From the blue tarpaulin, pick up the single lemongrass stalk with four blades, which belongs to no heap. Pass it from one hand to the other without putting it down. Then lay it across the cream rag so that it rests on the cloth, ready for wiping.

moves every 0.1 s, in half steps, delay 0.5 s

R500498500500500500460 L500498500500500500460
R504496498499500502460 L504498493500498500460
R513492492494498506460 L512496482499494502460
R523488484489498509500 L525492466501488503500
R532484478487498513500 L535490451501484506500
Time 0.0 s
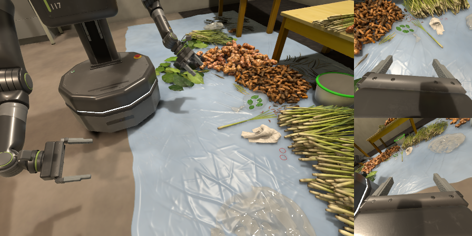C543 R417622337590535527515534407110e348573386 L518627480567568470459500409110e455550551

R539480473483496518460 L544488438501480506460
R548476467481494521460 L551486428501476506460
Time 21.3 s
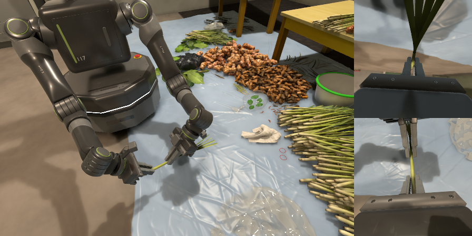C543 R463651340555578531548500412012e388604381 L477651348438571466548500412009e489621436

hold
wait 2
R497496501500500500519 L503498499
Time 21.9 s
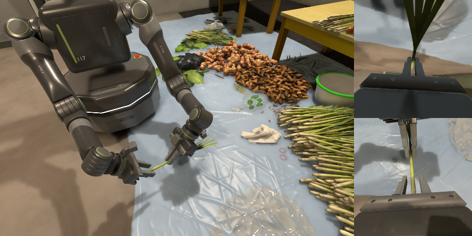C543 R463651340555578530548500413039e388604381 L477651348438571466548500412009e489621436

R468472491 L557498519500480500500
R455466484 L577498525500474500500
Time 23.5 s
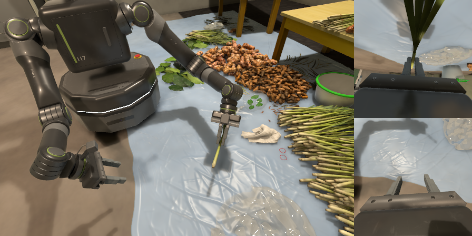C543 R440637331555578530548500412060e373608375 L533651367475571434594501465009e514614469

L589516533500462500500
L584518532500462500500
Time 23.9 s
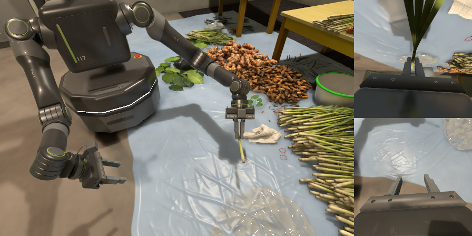C543 R440637331555578530548500412060e373608375 L552653374492571430599501490009e519609475

L559530523501470498500
L548532518498474499500
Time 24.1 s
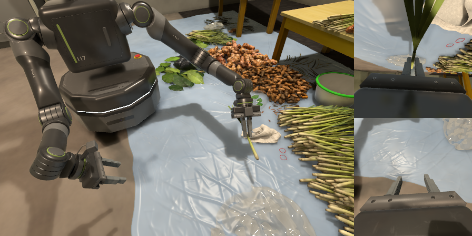C543 R440637331555578530548500412060e373608375 L565655378505571430600500508009e520608476

L540536515498478499500
L532538509501482498500
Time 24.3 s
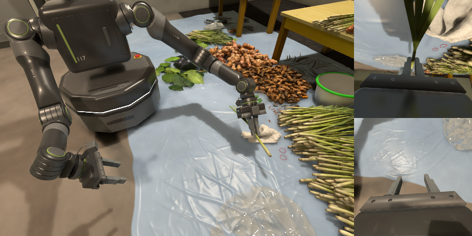C543 R440637331555578530548500412060e373608375 L574657382515571431597501522009e521607476

L520538506501488498500
L509534504500494500500
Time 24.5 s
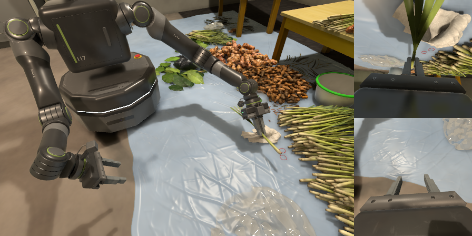C543 R440637331555578530548500412060e373608375 L581660385522571433595501532009e521607475

L505526503
L502516501
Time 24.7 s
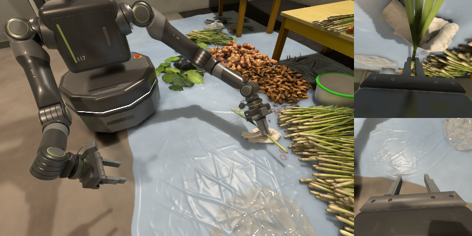C543 R440637331555578530548500412060e373608375 L587663387529571436591500542009e521607472

L500506500
hold
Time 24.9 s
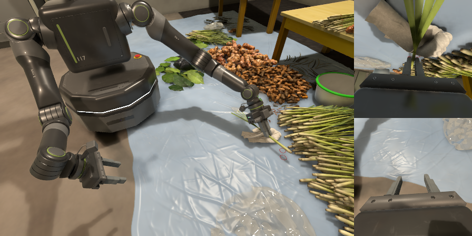C543 R440637331555578530548500412060e373608375 L592669389535571439586500550009e520608468

hold
hold
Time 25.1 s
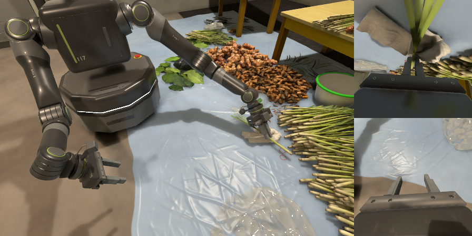C543 R440637331555578530548500412060e373608375 L593673389537571440585500552009e519608464

hold
hold
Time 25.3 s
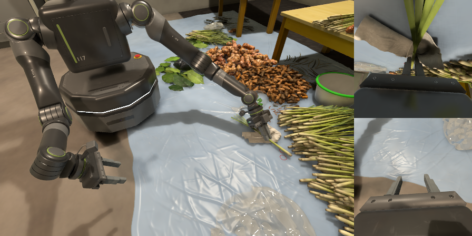C543 R440637331555578530548500412060e373608375 L594676389537571440585501552009e519608462

L498496499
hold
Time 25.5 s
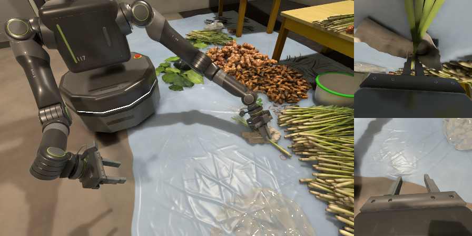C543 R440637331555578530548500412060e373608375 L594676389537571440585500552009e519608462

hold
L500496500
hold
L500496500500500500517
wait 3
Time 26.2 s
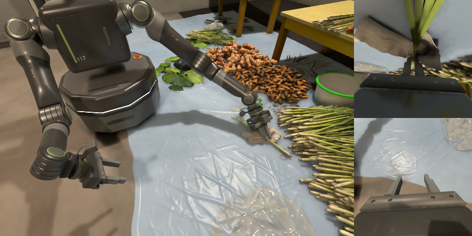C543 R440637331555578530548500412060e373608375 L594676389537571440585500552009e519608461

L499494502
L497482505
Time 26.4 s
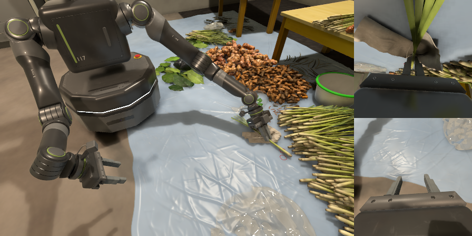C543 R440637331555578530548500412060e373608375 L594676389537571440585500552009e519607461

L496468509
L493448514
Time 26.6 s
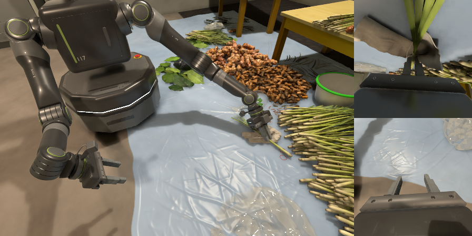C543 R440637331555578530548500412060e373608375 L594676389537571440585500552009e519607461

L488430521
L484414528
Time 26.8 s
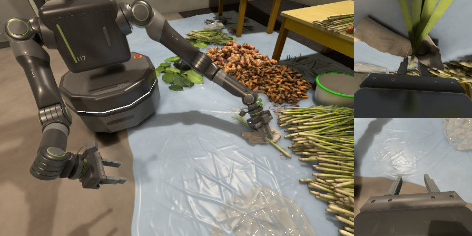C543 R440637331555578530548500412060e373608375 L594676389537571440585500552026e519607461

L481410528500500500540
L481418525500500500540
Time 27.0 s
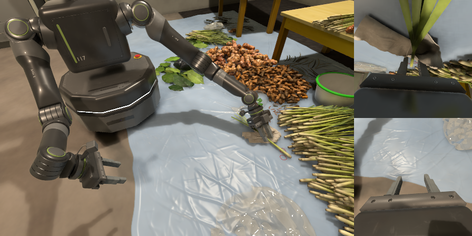C543 R440637331555578530548500412060e373608375 L594675389537571440585500552026e519608463

L481430521500500500540
L486446517498500499540
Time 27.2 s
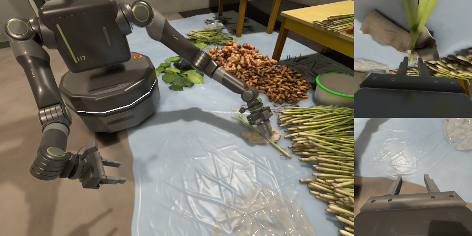C543 R440637331555578530548500412060e373608375 L593670391537571440585500553026e520608469

L491462513497500501540
L496480507499502502540
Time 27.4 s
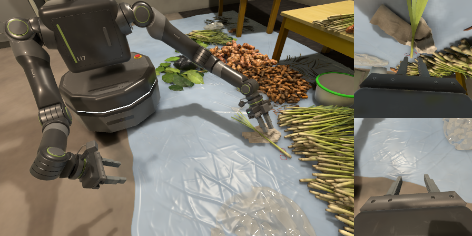C543 R440637331555578530548500413060e373608375 L591661394537571440585500553026e522606479

L497492501500502500540
L500496500500500500540
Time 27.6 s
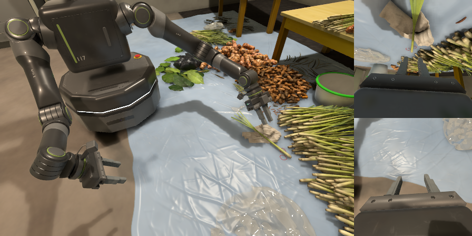C543 R440637331555578530548500412060e373608375 L589652397537571440585500553026e524602486

L500496500500500500540
L500496500500500500534
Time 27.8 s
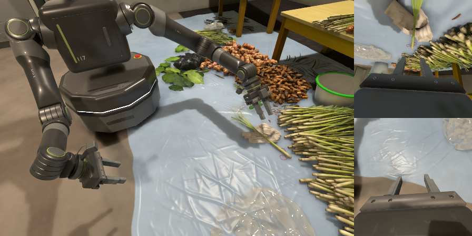C543 R440637331555578530548500412060e373608375 L588646399538571440585500553046e526598491

hold
hold
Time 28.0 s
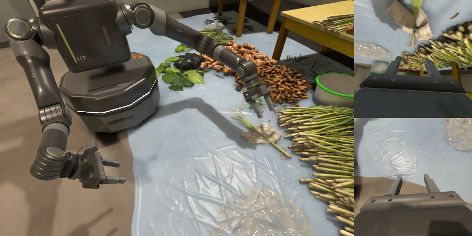C543 R440637331555578530548500412060e373608375 L587643400537571440585500553066e526596493

hold
hold
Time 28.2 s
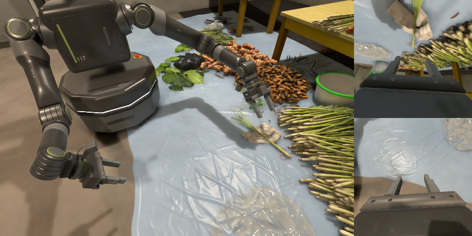C543 R440637331555578530548500412060e373608375 L587643400537571440585500553076e527596493

hold
hold
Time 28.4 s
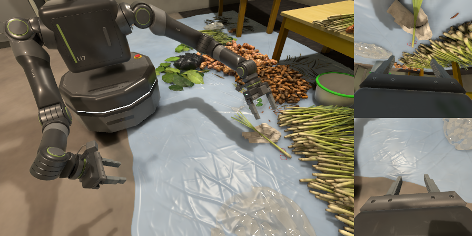C543 R440637331555578530548500412060e373608375 L587643400537571440585500552105e527596493

hold
hold
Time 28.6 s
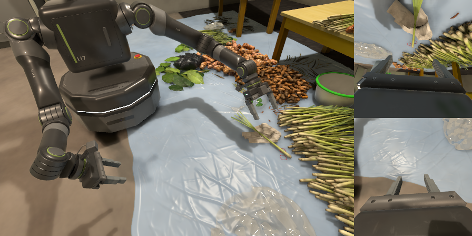C543 R440637331555578530548500412060e373608375 L587643400537571440585501553110e527596493

hold
hold
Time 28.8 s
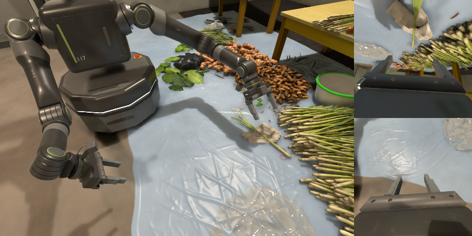C543 R440637331555578530548500412060e373608375 L587643400537571440585501553110e527596493

hold
hold
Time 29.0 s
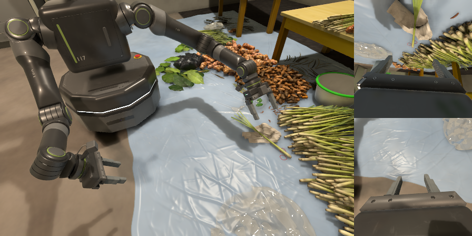C543 R440637331555578530548500412060e373608375 L587643400537571440585501553110e527596493

hold
hold
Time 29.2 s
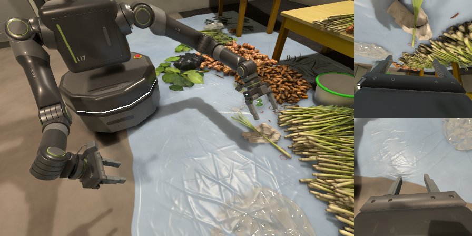C543 R440637331555578530548500412060e373608375 L587643400537571440585501553110e527596493

done
